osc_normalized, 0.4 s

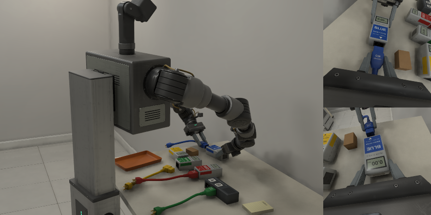R 638 25 31, 5 76 -64, 100 -6 0, 60. L 642 187 41, -5 -76 -65, -100 6 -1, 33. Base. Camera -783 -1337 809, 58 77 -26, 80 -60 0

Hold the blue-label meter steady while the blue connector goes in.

[-0.003, 0.002, 0.000, 0.000, 0.000, 0.000, 0.10, -0.001, -0.030, -0.050, -0.005, 0.002, -0.001, 1.00, 0.000, 0.000, 0.000]
